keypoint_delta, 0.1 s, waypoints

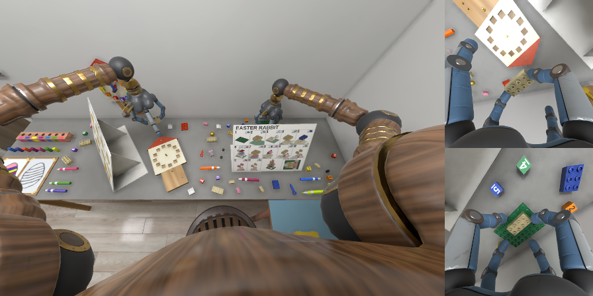R 297 790 643, 0 100 0, 1 0 100, 76, tips 0 -48 179, 47 0 179, 0 48 179, -48 0 179. L -377 629 532, 3 100 -4, -87 0 -49, 57, tips 0 37 178, 115 0 177, 0 -39 178, -115 0 177. Base. Camera 854, 0 87 49, 100 0 0

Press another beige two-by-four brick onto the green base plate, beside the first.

R500500500500499500500499500i500500500m500500500r500500500 L491491499510499508485500494t500474487i500500500m500539479r500500500 B500500500
